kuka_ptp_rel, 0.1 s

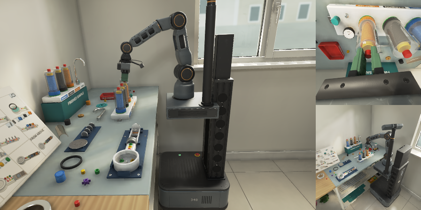R joints -15 2 118 0 51 1, 433 98 179, 15 4 -99, -24 97 0, 15. Torso joints 444. Base. Camera 166 1244 427, 5 -94 -35, -100 -4 -4

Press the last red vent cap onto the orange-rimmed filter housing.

PTP_REL {A1 -0.02, A2 0.18, A3 0.31, A4 -0.01, A5 -0.51, A6 0.02}
GRIP(0.0)
